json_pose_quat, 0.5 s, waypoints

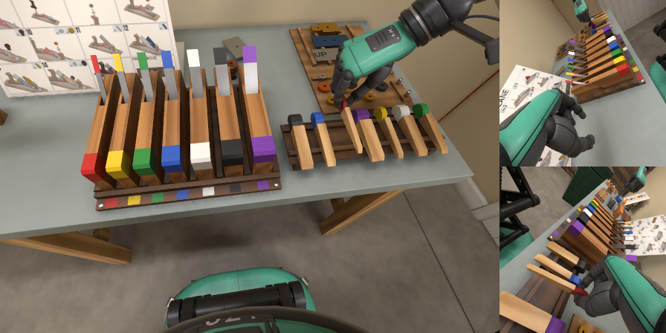R 456 -245 884, 5 -1 -100, 0 100 -1, 0, tips 15 37 124, 16 56 126, 7 44 64, -10 41 57, -22 41 51. L 469 397 970, 1 0 -100, -33 94 0, 18, tips 15 -24 125, 15 -70 126, 7 -43 74, -10 -40 66, -21 -39 60. Base. Camera 168 -11 1195, 47 -9 -88, -14 -99 3
{"right": {"position": [0.456, -0.245, 0.884], "rotation": [0.027, -0.002, 1.000, -0.003], "gripper": 0.000, "thumb": [0.015, 0.037, 0.124], "index": [0.016, 0.056, 0.126], "middle": [0.007, 0.044, 0.064], "ring": [-0.010, 0.041, 0.057], "little": [-0.022, 0.041, 0.051]}, "left": {"position": [0.469, 0.397, 0.970], "rotation": [0.003, -0.170, 0.985, -0.001], "gripper": 0.018, "thumb": [0.015, -0.024, 0.125], "index": [0.015, -0.070, 0.126], "middle": [0.007, -0.043, 0.074], "ring": [-0.010, -0.040, 0.066], "little": [-0.021, -0.039, 0.060]}, "base": [0.000, 0.000, 0.000]}

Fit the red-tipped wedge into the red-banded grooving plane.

{"right": {"position": [0.485, -0.163, 0.977], "rotation": [0.169, -0.002, 0.986, -0.005], "thumb": [0.017, 0.049, 0.120], "index": [0.018, 0.043, 0.121], "middle": [0.007, 0.045, 0.063], "ring": [-0.011, 0.043, 0.055], "little": [-0.021, 0.041, 0.051]}, "left": {"thumb": [0.015, -0.023, 0.125], "middle": [0.007, -0.044, 0.073], "ring": [-0.010, -0.041, 0.066]}}
